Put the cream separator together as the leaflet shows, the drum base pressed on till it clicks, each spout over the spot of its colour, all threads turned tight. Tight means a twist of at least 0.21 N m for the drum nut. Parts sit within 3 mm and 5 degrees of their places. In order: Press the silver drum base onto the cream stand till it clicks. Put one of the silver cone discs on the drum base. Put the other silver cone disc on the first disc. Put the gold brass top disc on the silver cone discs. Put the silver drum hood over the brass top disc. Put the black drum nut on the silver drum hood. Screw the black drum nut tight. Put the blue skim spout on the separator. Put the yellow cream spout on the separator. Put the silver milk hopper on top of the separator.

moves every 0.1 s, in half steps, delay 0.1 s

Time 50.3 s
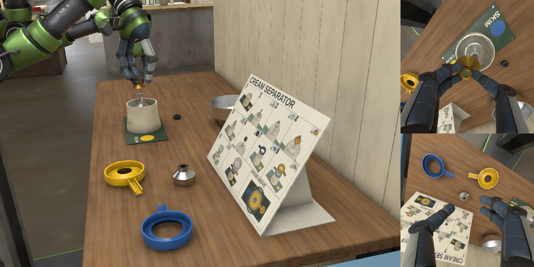C522 R459551475500600500429500570045t500468646i512531647m488530646e374538472 L438584592496600493555508583015t500516645i512484647m488484646e345539579

L498540518502496500500
L496534504
L496526500
L498516500
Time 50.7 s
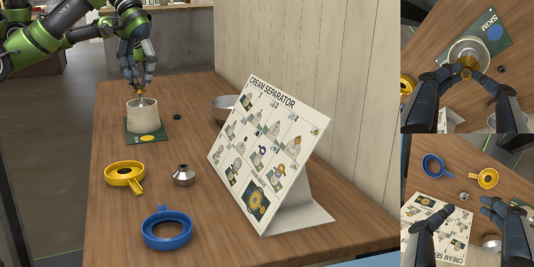C522 R459551475500600500429500570045t500468646i512531647m488530646e374538472 L438590596496600494553507585015t500516645i512484647m488484646e345539579

hold
hold
hold
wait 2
L496498498t500490496i500510496m500509497
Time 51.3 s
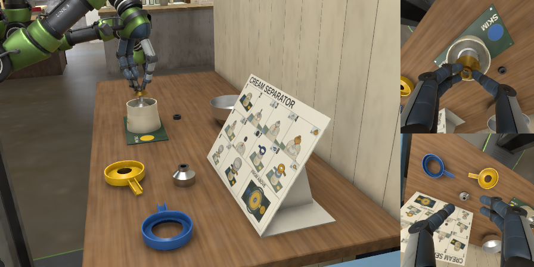C522 R459551475500600500429500570045t500468646i512531647m488530646e374538472 L438592596496600494553507585015t500516645i512484647m488484646e345539579

hold
hold
L498498498
hold
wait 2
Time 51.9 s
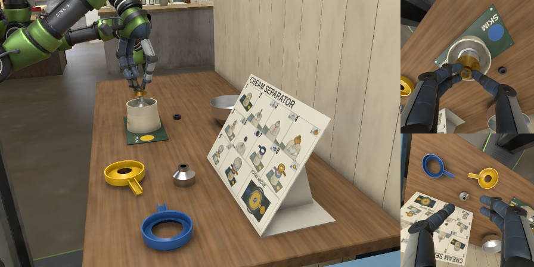C522 R459551475500600500429500570045t500468646i512531647m488530646e374538472 L438591596496600494553507585015t500516645i512484647m488484646e344539579

L500500500498500500500
L502502504492500503500
L502506504490500505500
L502510502
L500514500
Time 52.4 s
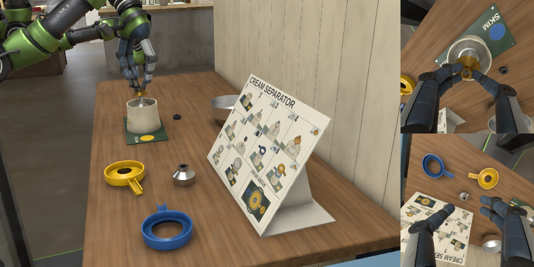C522 R459551475500600500429500570045t500468646i512531647m488530646e374538472 L438592596495599491552510584015t500516645i512484647m488484646e346539579

L498514500
L498514500
L498514500
L498512500
